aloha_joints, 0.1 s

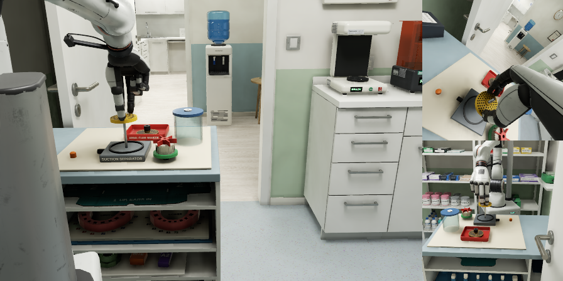R joints 30 -8 112 1 47 -34, 538 -215 145, -1 0 -100, 96 -27 -1, 51, tips 21 28 177, 34 98 179, 9 103 178, -14 61 80, -31 60 72. Torso joints 426. Base. Camera -517 -143 397, 90 -29 -32, -31 -95 -1
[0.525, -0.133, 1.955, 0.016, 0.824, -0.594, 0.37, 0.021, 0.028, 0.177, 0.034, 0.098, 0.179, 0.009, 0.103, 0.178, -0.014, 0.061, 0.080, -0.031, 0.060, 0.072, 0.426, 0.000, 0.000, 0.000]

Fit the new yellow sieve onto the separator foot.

[0.524, -0.117, 2.023, 0.068, 0.726, -0.597, 0.26, 0.022, 0.046, 0.173, 0.033, 0.089, 0.176, 0.009, 0.096, 0.176, -0.015, 0.061, 0.080, -0.031, 0.060, 0.073, 0.426, 0.000, 0.000, 0.000]
